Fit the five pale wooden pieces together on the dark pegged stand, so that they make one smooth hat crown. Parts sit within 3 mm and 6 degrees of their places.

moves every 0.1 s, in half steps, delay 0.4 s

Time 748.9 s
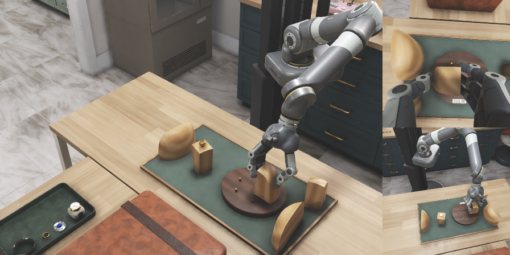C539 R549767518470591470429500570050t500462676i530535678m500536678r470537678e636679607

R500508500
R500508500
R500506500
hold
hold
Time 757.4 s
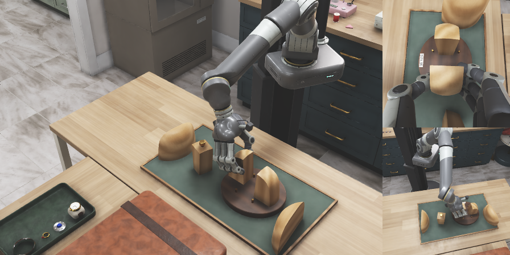C539 R529770537529591470429500430047t500463676i530533678m500533678r470534678e580667613

R499508502
R499508502
R500508500
R500508500
R500508500
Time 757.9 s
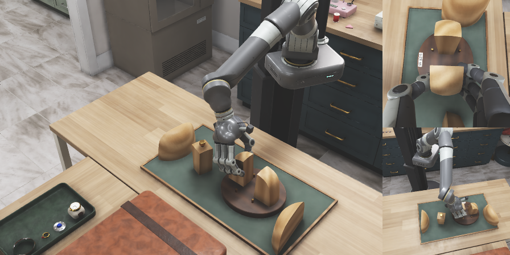C539 R529772537529591469429499430047t500463676i530533678m500533678r470534678e580667613

R500508500
R500508500
R500508500
R499504502
hold
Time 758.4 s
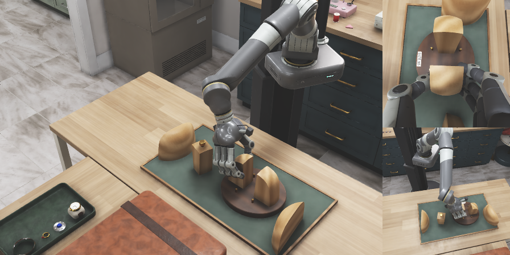C539 R529775537529591469429499430047t500463676i530533678m500533678r470534678e580668612

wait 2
Rt500516496i500491498m500491498r500491498
Rt500499500i500499500m500499500r500499500
Rt500499500i500501500m500501500r500501500
Rt500498500i500503500m500503500r500503500
Rt500497500i500504500m500504500r500504500
Rt500493500i500510500m500509500r500509500
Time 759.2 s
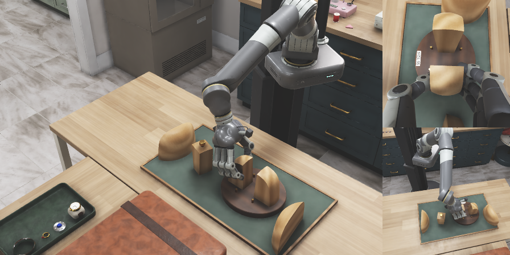C539 R529776537529591469429499430048t500463676i530533678m500534678r470534678e579669612

Rt500485500i500515500m500514500r500514500
R500496500t500489500i500512500
R495478504498494504500
R489458512495488509500e509480516
R481444522493482512500r500501500
R477436529491474516500
